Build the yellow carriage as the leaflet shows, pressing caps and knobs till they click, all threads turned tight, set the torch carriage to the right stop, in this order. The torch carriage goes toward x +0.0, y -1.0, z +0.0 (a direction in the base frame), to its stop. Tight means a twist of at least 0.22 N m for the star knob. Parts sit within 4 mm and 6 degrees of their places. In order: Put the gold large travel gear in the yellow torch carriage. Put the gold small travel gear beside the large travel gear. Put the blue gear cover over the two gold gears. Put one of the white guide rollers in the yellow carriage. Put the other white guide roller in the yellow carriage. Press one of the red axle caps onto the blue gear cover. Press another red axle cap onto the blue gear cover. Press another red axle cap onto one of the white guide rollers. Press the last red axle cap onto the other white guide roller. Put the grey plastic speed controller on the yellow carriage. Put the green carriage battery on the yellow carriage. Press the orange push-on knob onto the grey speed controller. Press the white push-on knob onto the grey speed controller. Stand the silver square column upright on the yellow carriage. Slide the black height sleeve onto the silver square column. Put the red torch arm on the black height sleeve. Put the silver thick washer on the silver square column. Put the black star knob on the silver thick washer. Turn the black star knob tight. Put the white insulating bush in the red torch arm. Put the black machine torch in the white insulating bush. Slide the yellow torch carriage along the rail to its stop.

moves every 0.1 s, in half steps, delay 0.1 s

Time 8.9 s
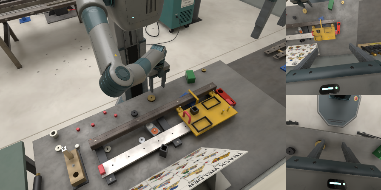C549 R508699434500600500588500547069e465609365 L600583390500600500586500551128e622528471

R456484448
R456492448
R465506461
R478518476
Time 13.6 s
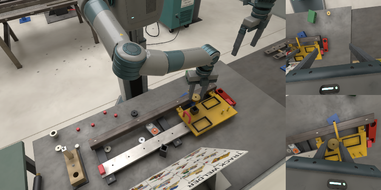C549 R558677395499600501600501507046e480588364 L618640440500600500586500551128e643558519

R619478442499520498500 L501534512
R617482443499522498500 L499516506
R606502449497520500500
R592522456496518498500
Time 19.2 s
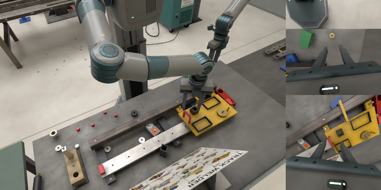C549 R543672376501600500599499486057e464584358 L596687472500600500580500560049e643580532

R371466492 L471570538
R371466489 L481556521
R371466489 L491536511
R371468489
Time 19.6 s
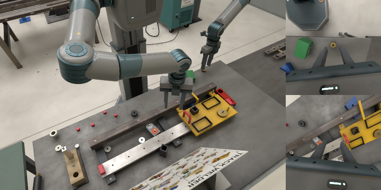C549 R522667374501600500599499486057e444579353 L591699479500600500579500561049e642587531

R378474491
R391482492
R420502495
R450520496e462502505
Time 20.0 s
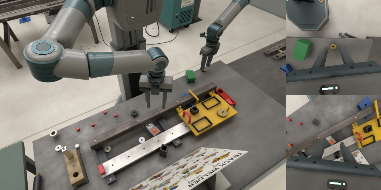C549 R500663372501600500599499486057e419576353 L591700479500600500579500561049e642589531

R477522499e487506502
hold
hold
L498498501
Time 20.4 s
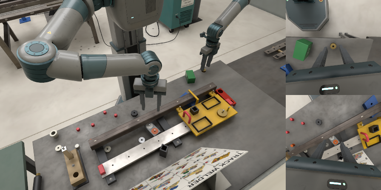C549 R498666372500600500599500486057e417577354 L591700479500600500579500561049e642588531

R497498502
hold
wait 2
R501500502 L500498500
hold
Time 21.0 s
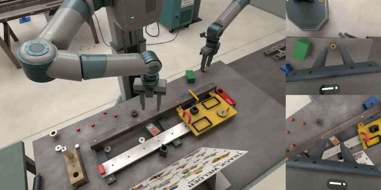C549 R498666372500600500599500486057e417577354 L591700479500600500579500561049e642588531

hold
R498498501
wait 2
L495512503
L493524505e496526501
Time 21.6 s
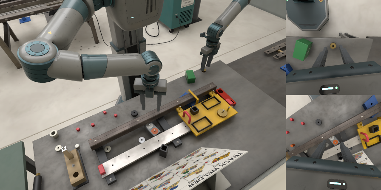C549 R498666372500600500599500486057e418577354 L591700479500600500579500561049e642589531

L493532505
L497532502
L498522501500500500500
L498514501
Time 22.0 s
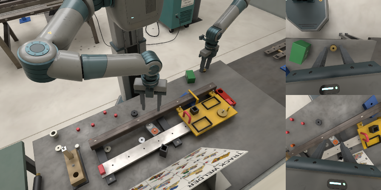C549 R498666372500600500599500486057e418577354 L591706479500600500579500561049e641592531

hold
hold
hold
L498500501500500500460
L498500501500500500460
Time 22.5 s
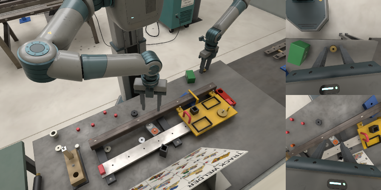C549 R498666372500600500599500486057e418577354 L591707479500600500579500561048e641594530

L498500501500500500465
hold
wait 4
L498484501500498500500
L498466501500496500500
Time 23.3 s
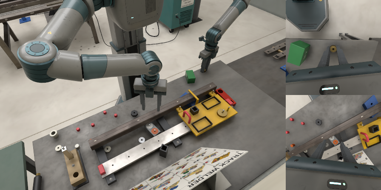C549 R498666372500600500599500486057e418577354 L591707479500600500579500561026e641594530

L498440494500486500500
L500422486500476500500
L500410463500466500500
L503410439500460500500
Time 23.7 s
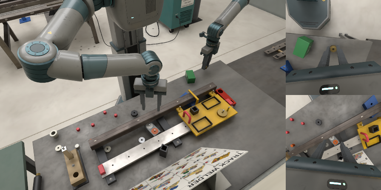C549 R498666372500600500599500486057e418577354 L591695477500600500571500571026e642589533

L503428412500456500500e507476431
L506448392500454500500
L508468381502454499500
L508478377500454500500
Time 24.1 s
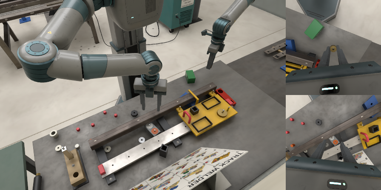C549 R498666372500600500599500486057e418577354 L593685460500600501549500587026e643586520

L505484376499454498500
L506484375497454500500e488502398
L506484375497456500500e483498394
L508484374497456500500
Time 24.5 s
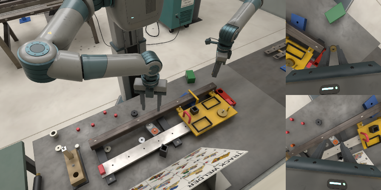C549 R498666372500600500599500486057e418577354 L594683441500600501527499596026e642587507

L506486375499454498500
L506486375499454498500
L506486375499454498500
L508486377497454500500e464504405
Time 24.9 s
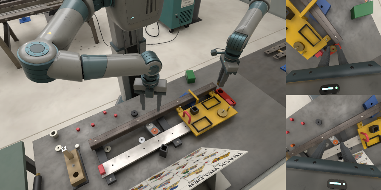C549 R498666372500600500599500486057e418577354 L595681419500600501501499600026e638587490

L506484375497454500500
L508486377497456500500
L508488381497458500500
L508496394499462498500
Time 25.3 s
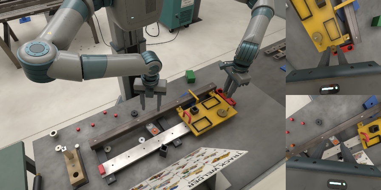C549 R498666372500600500599500486057e418577354 L597679398499600501474499596026e632587474

L504512423499470498500
L502526454499482498500
L502524482
L501512494497496500500
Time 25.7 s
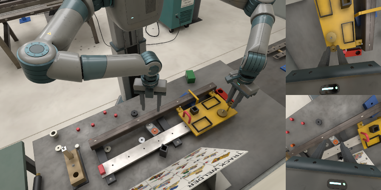C549 R498666372500600500599500486057e418577354 L598681385500600501458499591026e625590463

Le497500495
hold
L500498503
hold
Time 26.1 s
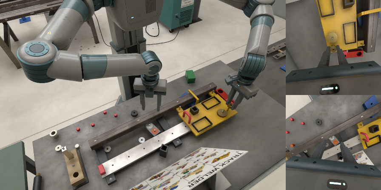C549 R498666372500600500599500486057e418576354 L598682384500600500457500590026e625591462

L498500504
L496504505500502500500
L497506507
L498506504
L498506504
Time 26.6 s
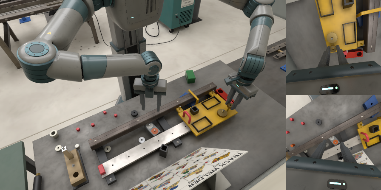C549 R498666372500600500599500486057e418577354 L598683385500600500458500591026e625591462

L500508503
L500514503
L500524503
L500532503
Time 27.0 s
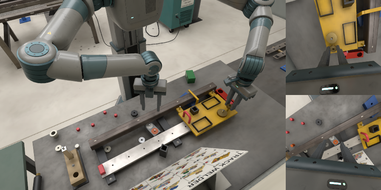C549 R498666372500600500599500486057e418577354 L598685385500600500458500591026e624592462

L500536503
L498530501
L498520501
L498514501
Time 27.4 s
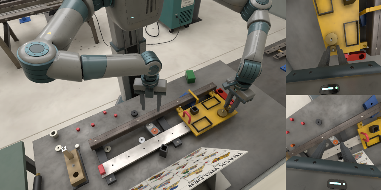C549 R498666372500600500599500486057e418577354 L598691385500600500458500591026e623596462

L500508503500500500500
L500504503
L500502503
hold
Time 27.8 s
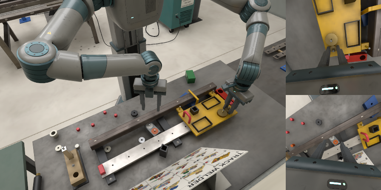C549 R498666372500600500599500486057e418576354 L598693385500600500458500591026e623597462

hold
L500502503500500500511
hold
hold
hold
